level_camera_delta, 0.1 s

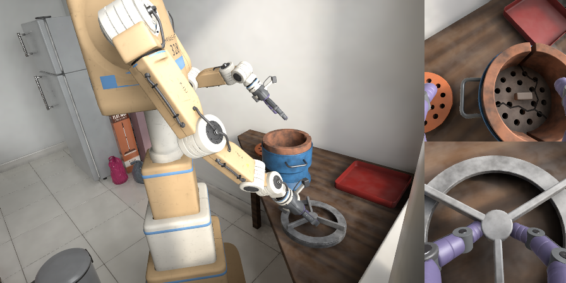R 254 648 704, 61 77 19, 30 0 -95, 24, tips 0 -19 145, 0 21 146. L 235 419 1080, 61 79 -9, 7 -17 -98, 125, tips 0 71 147, 0 -71 147. Base. Camera 682, -5 43 90, 99 11 0

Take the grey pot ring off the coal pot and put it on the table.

R500500500500500500485t500529485i500462481 L499527501500500500479t500489500i500511500 B500500500
